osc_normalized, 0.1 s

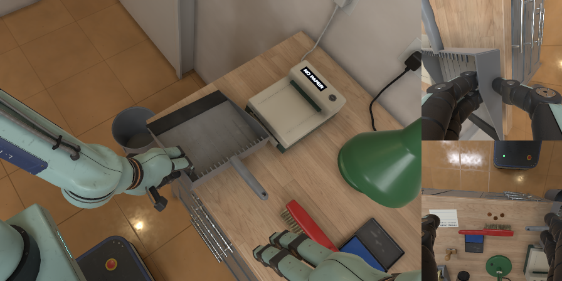R 498 -245 1284, 0 0 -100, 0 100 0, 152, tips 0 -92 177, 15 90 178, -15 90 178. L 504 94 1001, 57 -1 -82, -82 1 -57, 0, tips 0 12 175, 15 -10 179, -15 -10 179. Camera 378 -131 1737, 29 30 -91, 80 -59 6

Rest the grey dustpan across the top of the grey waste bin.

[0.000, 0.000, 0.000, 0.000, 0.000, 0.000, -1.00, 0.000, 0.000, 0.000, 0.000, 0.000, 0.000, 0.000, 0.000, 0.000, 0.069, 0.017, 0.078, 0.001, -0.008, 0.005, 1.00, 0.000, 0.000, 0.000, 0.000, 0.004, -0.006, 0.000, 0.006, -0.008]
